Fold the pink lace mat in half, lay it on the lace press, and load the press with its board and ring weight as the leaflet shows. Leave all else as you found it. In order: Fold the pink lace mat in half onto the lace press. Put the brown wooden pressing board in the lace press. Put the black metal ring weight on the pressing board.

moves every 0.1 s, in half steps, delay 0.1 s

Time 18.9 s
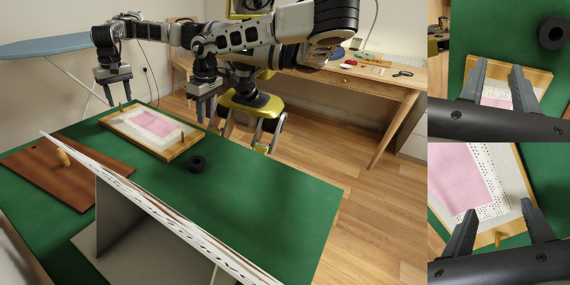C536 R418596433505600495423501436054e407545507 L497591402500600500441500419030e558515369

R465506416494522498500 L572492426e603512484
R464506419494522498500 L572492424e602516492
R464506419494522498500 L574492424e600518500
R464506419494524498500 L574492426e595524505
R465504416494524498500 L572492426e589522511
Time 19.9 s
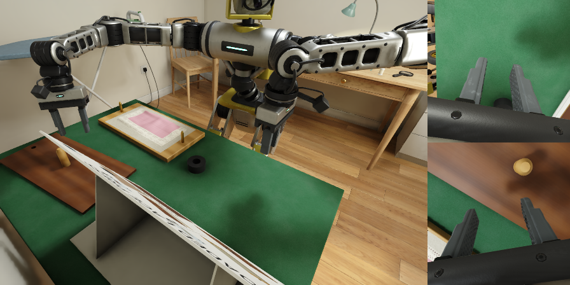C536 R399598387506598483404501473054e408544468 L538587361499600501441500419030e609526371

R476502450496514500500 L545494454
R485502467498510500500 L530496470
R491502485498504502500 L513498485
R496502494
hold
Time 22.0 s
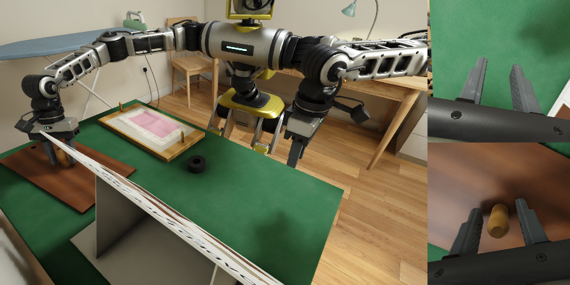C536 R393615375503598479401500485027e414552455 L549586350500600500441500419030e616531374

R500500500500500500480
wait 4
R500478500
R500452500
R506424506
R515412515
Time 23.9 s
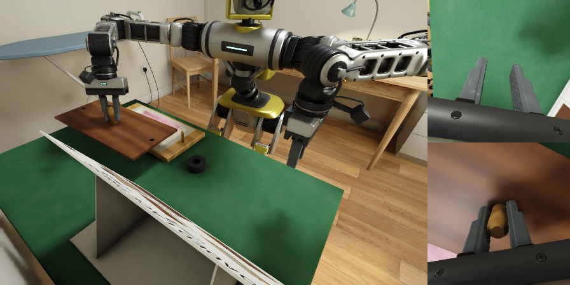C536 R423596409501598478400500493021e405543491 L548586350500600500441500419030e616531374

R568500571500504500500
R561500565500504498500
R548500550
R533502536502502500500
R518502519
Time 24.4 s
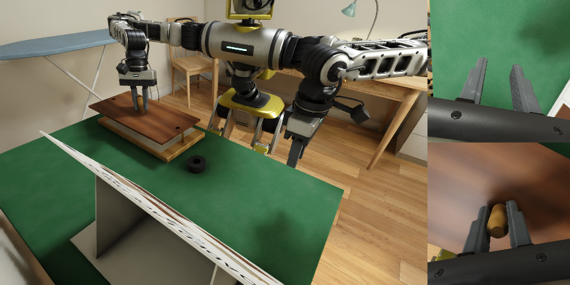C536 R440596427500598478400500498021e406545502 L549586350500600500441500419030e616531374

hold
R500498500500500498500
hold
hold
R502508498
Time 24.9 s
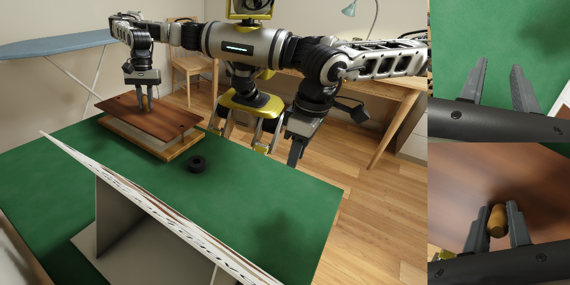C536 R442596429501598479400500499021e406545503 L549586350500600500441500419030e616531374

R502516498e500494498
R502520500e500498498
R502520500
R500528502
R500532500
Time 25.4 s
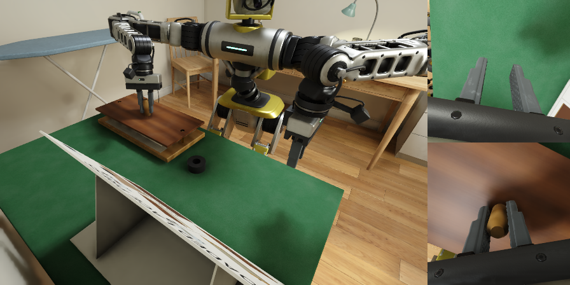C536 R442601429501598479400500499021e406545503 L549586350500600500441500419030e616531374

R500536500
R500534500
R500520502
hold
hold
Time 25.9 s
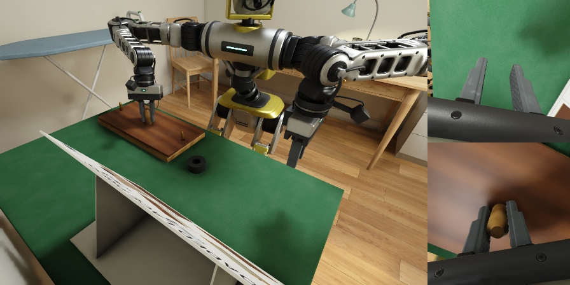C536 R442610429501598479400500499021e406548502 L548586350500600500441500419030e616531374

R500498500
hold
R500500500500502500533
hold
R500500500500500500500
hold
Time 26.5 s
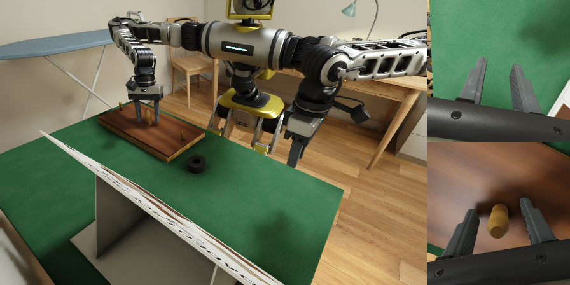C536 R442610429500598479400500499054e406548502 L549586350500600500441500419030e616531374

R500498500
R500482500
R500462500
R502438500
R506424496502500500526
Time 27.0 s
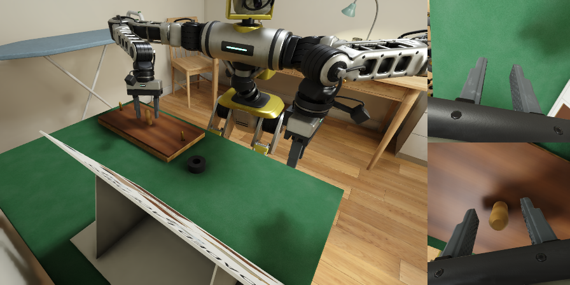C536 R442604429500598479400500499054e406547503 L549586350500600500441500419030e616531374

R526440472504500500500e494470446
R548464448506500500500e494462402
R561488435508500501500e500470378
R565500431508500501500e512482371
R567506429508500499500e524488374
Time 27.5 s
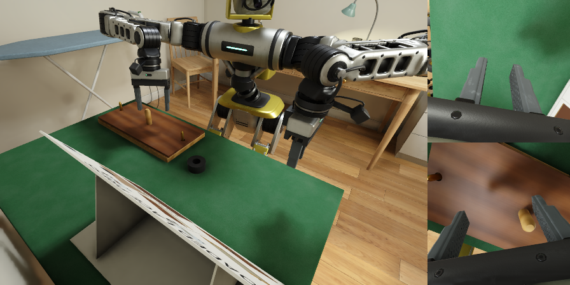C536 R453593418500599484400499499080e406539484 L549586350500600500441500419030e616531374

R569506428508500499500e535486381
R569506428508500499500e543492388
R567504429508500499500e550496398
R567506429508500499500e557498405
R567506429508500499500e563496413
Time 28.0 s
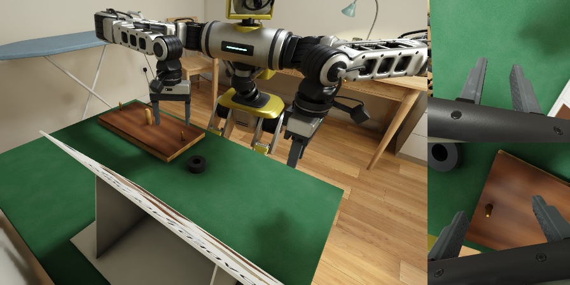C536 R472594398500600493400500499080e416536452 L549586350500600500441500419030e616531374

R567508429506500500500e570502418
R563514431506500500500
R550538446506498500500
R533560463
R515564481500500500500
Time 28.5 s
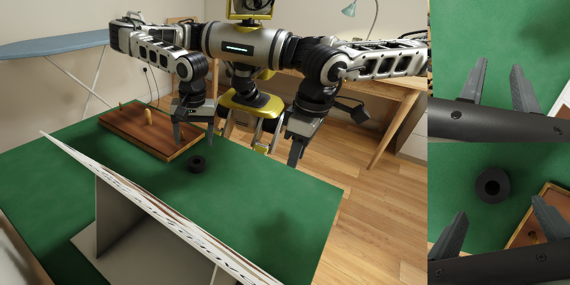C536 R488601381500600500400500499080e435539431 L549586350500600500441500419030e616531374

R504552494
R500530500
hold
hold
hold
R498520500
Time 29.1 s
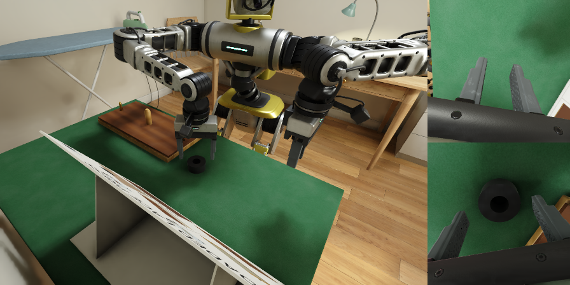C536 R490610380500600500400500499080e438544428 L549586350500600500441500419030e616531374

R496538500
R496542500
R500534498
R502520500
R500506500
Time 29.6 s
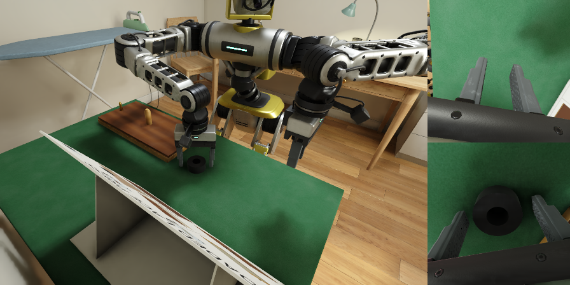C536 R489618379500600500400500499080e438549428 L549586350500600500441500419030e616531374

hold
R500500500500500498460
R500500500500500498460
R500500500500500500460
R500500500500500500490
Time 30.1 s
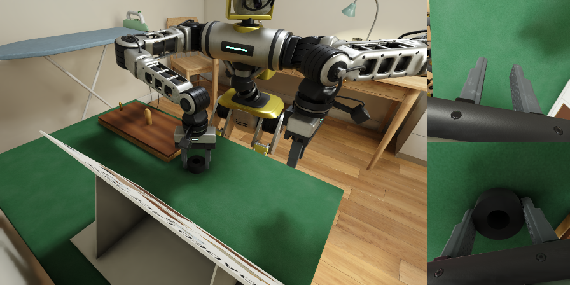C536 R489619379500600500400500499054e438549428 L549586350500600500441500419030e616531374

R500500500500500500490
R500500500500500500490
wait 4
R500478500
R500452500
R498422500
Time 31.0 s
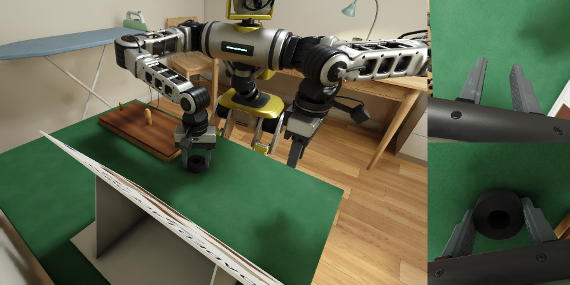C536 R489617379500600500400500499054e437549428 L549586350500600500441500419030e616531374

R496404504
R481406520
R463424541
R445456561
R434484573
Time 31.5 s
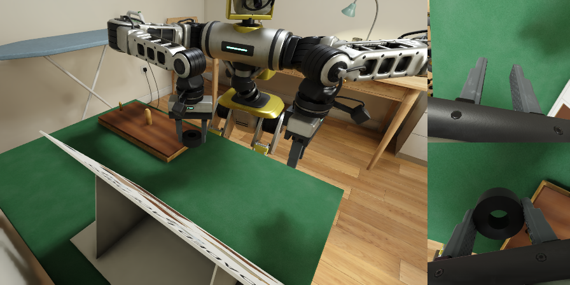C536 R485595384500600499400500499054e432537433 L549586350500600500441500419030e616531374

R428500578
R428502578
R428500580e445496593
R428500580
R428502580
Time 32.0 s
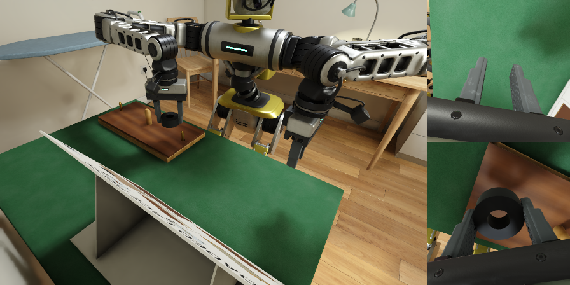C536 R466594405500600499400500499054e414536456 L549586350500600500441500419030e616531374

R428502578
R430502576
R435500569
R450500554
R465500537
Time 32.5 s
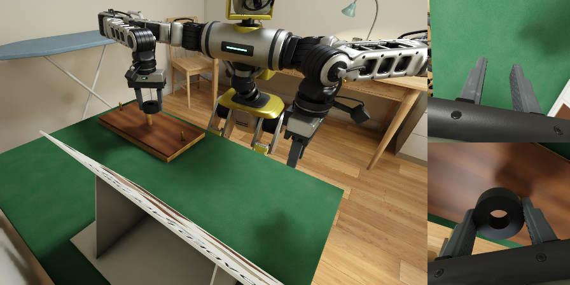C536 R447594425501600499400501499054e405540485 L549586350500600500441500419030e616531374

R483500517
R494498506
R500498500
hold
R500500500
R502510500
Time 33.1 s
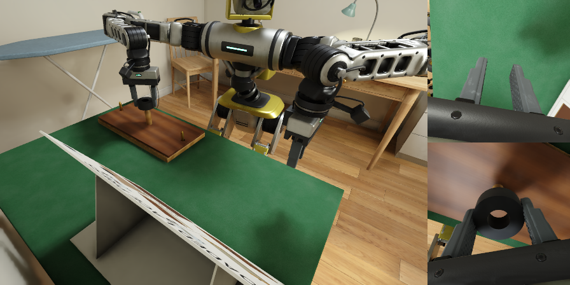C536 R442594430500600500400500499054e405542493 L549586350500600500441500419030e616531374

R502520500
R502526500
R500530500
R500538500e500506498
R500546500
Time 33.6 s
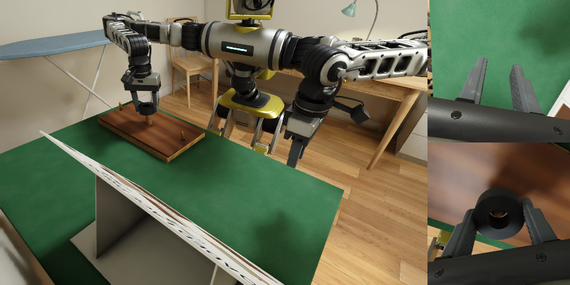C536 R442601430500600500400500499054e405544492 L549586350500600500441500419030e616531374

R500546500
R500542500
R500524500
hold
hold
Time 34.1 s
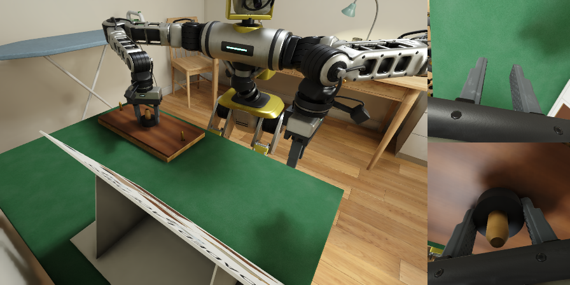C536 R442612430500600500400500499054e405547492 L548586350500600500441500419030e616531374

hold
R500500500500500500526
hold
hold
hold
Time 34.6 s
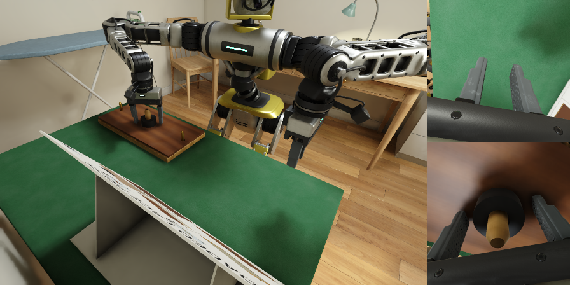C536 R442612430500600500400500499080e405547492 L549586350500600500441500419030e616531374

R500498500
R500482500
R500462500
R502442500
R500426500
R500414500
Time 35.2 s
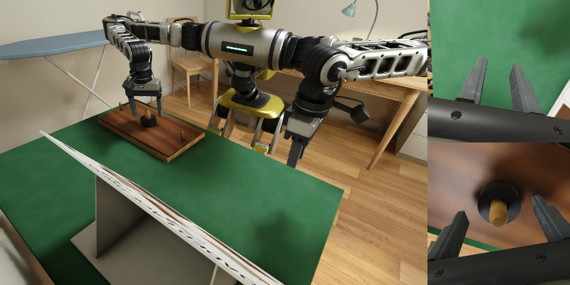C536 R442602430500600499400500499080e405545492 L549586350500600500441500419030e616531374

R500410500e504464498
R500412500e506462494
R500420500
R500436500
R500456500
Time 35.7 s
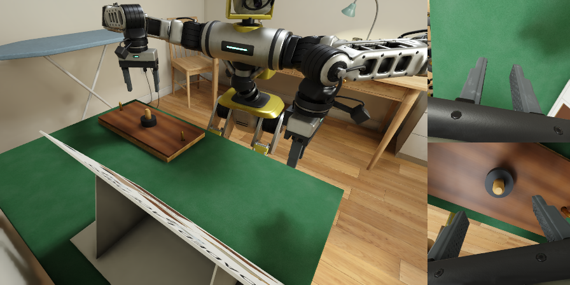C536 R442579430500600499400500499080e406536492 L549586350500600500441500419030e616530374

R500478500
hold
R500500500
hold
hold
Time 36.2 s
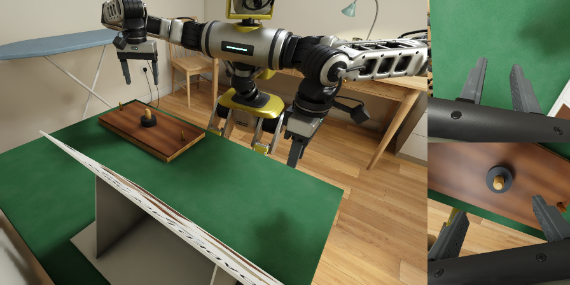C536 R442574430500600500400500499080e406534491 L549586350500600500441500419030e616531374

hold
hold
hold
hold
hold
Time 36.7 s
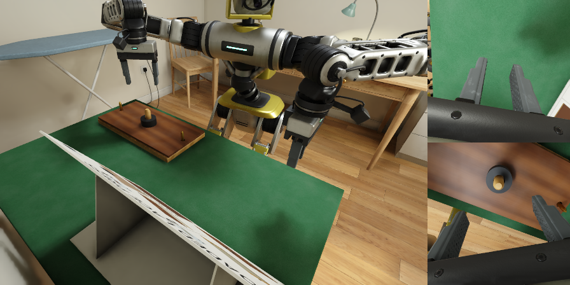C536 R442574430500600500400500499080e406534491 L549586350500600500441500419030e616531374

done
